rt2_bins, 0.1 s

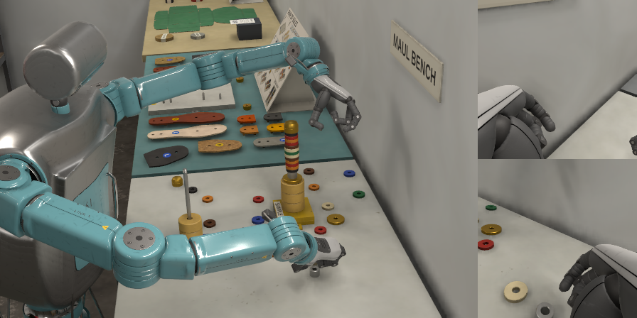R 675 -15 29, -23 44 -87, 87 49 2, 24, tips 16 20 106, 17 73 107, 6 43 74. L 687 208 253, -7 -56 -83, -99 10 1, 28, tips 15 -17 109, 16 -77 111, 6 -44 73. Base. Camera 844 -1277 902, -23 87 -43, 97 23 -5

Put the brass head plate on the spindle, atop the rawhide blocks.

0 128 128 128 128 128 128 192 128 128 128 128 128 128 128 128 128 131 135 110 127 128 119 172 128 129 128 128 126 127 128 128 130 128 128 128
